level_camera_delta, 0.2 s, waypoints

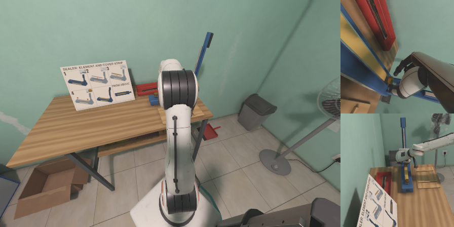R 126 471 821, 70 71 9, -13 1 99, 17, tips 30 36 178, 30 93 178, 8 54 103, -14 52 96, -28 53 86. Base. Camera 566, 0 69 73, 100 0 0

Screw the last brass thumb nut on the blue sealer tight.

R488499494501500500484t502508498m500497505r500496504l503498504 B500500500
